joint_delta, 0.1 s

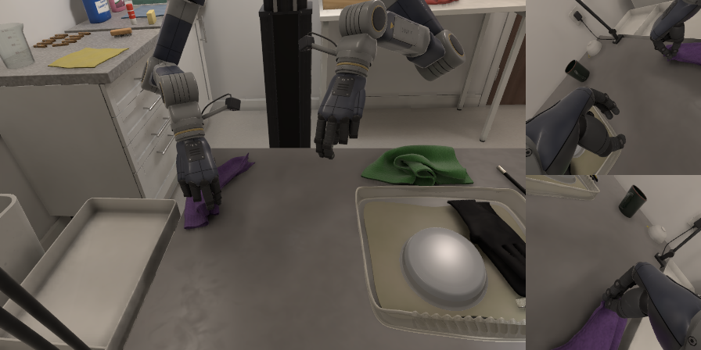R joints 44 33 -70 89 28 -63 6, 534 -125 797, 0 0 -100, 92 39 0, 0, tips 14 40 125, 25 47 125, 6 51 126, -10 40 61, -21 40 54. L joints 51 43 -79 112 31 -80 25, 469 120 893, 0 0 -100, -94 34 0, 36, tips 15 -22 124, 24 -72 125, 6 -72 126, -10 -41 66, -21 -39 59. Torso joints 571. Base. Camera 1062 78 1267, -79 -14 -60, -11 99 -8

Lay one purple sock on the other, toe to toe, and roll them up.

R498502502502501496502500t506539479i491484492m498481488r500500498l500500499 L499499499499499501500501t500499500m500501500r500500500l501500499 B500500500
